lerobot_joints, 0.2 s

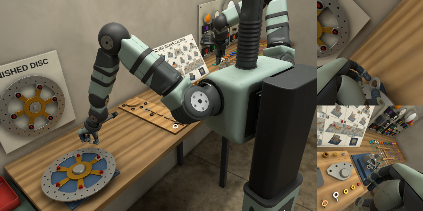R joints 159 25 29 122 67 -11 32, 454 -298 1072, 0 0 -100, 62 -79 0, 23, tips 13 21 104, 20 58 105, 5 57 105, -9 34 55. L joints 143 24 -29 119 -7 18 -10, 440 445 904, -1 0 -100, -89 -45 1, 12, tips 15 -23 90, 14 -57 91, 5 -37 56, -8 -35 50. Torso joints 724. Base. Camera -409 618 1511, 75 -45 -49, -55 -83 -8
{"right_j1.pos": 158.8, "right_j2.pos": 24.8, "right_j3.pos": 29.3, "right_j4.pos": 121.8, "right_j5.pos": 67.5, "right_j6.pos": -10.7, "right_j7.pos": 31.6, "right_grip.pos": 29, "right_thumb_x.pos": 12.7, "right_thumb_y.pos": 21.3, "right_thumb_z.pos": 104.3, "right_index_x.pos": 19.6, "right_index_y.pos": 57.5, "right_index_z.pos": 105.0, "right_middle_x.pos": 5.0, "right_middle_y.pos": 57.1, "right_middle_z.pos": 104.9, "right_ring_x.pos": -8.6, "right_ring_y.pos": 34.0, "right_ring_z.pos": 55.0, "left_j1.pos": 143.1, "left_j2.pos": 23.9, "left_j3.pos": -29.5, "left_j4.pos": 118.9, "left_j5.pos": -7.1, "left_j6.pos": 18.0, "left_j7.pos": -10.1, "left_grip.pos": 14, "left_thumb_x.pos": 14.8, "left_thumb_y.pos": -23.1, "left_thumb_z.pos": 90.1, "left_index_x.pos": 14.3, "left_index_y.pos": -56.9, "left_index_z.pos": 91.2, "left_middle_x.pos": 5.3, "left_middle_y.pos": -37.4, "left_middle_z.pos": 56.3, "left_ring_x.pos": -8.3, "left_ring_y.pos": -34.6, "left_ring_z.pos": 50.0, "t1.pos": 723.8, "forward.pos": 0.0, "left.pos": 0.0, "turn_left.pos": 0.0}

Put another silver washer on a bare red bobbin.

{"right_j1.pos": 158.7, "right_j2.pos": 24.8, "right_j3.pos": 29.3, "right_j4.pos": 121.8, "right_j5.pos": 67.5, "right_j6.pos": -10.6, "right_j7.pos": 31.6, "right_grip.pos": 29, "right_thumb_x.pos": 12.0, "right_thumb_y.pos": 20.6, "right_thumb_z.pos": 104.5, "right_index_x.pos": 19.6, "right_index_y.pos": 58.4, "right_index_z.pos": 104.6, "right_middle_x.pos": 5.0, "right_middle_y.pos": 57.7, "right_middle_z.pos": 104.9, "right_ring_x.pos": -8.6, "right_ring_y.pos": 34.0, "right_ring_z.pos": 54.9, "left_j1.pos": 143.7, "left_j2.pos": 27.8, "left_j3.pos": -34.3, "left_j4.pos": 115.4, "left_j5.pos": -8.3, "left_j6.pos": 16.0, "left_j7.pos": -11.2, "left_grip.pos": 10, "left_thumb_x.pos": 15.1, "left_thumb_y.pos": -25.1, "left_thumb_z.pos": 89.2, "left_index_x.pos": 15.1, "left_index_y.pos": -54.1, "left_index_z.pos": 90.2, "left_middle_x.pos": 5.3, "left_middle_y.pos": -37.4, "left_middle_z.pos": 56.4, "left_ring_x.pos": -8.3, "left_ring_y.pos": -34.5, "left_ring_z.pos": 50.1, "t1.pos": 723.8, "forward.pos": 0.0, "left.pos": 0.2, "turn_left.pos": 0.0}
